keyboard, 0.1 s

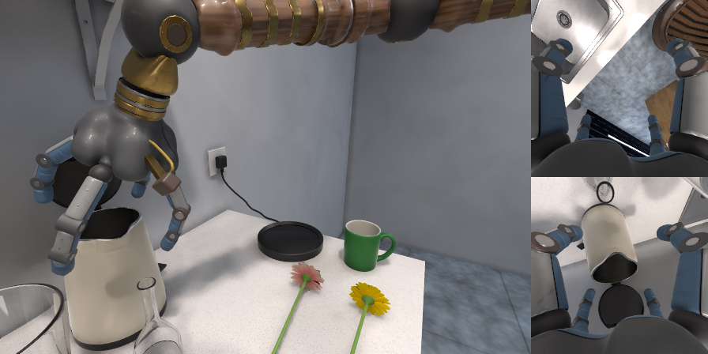R -240 172 358, -45 88 12, -89 -45 -3, 167, tips 0 -93 179, 93 0 179, 0 94 179, -93 0 179. L -91 -1 -243, 0 100 0, 52 0 85, 195, tips 0 110 179, 110 0 179, 0 -110 179, -110 0 179. Camera 392, -1 30 96, 100 2 0

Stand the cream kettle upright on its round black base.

R> a8 f12 w7 k1 l1 x17 index -4 0 0 middle 0 -4 0 ring 4 0 0
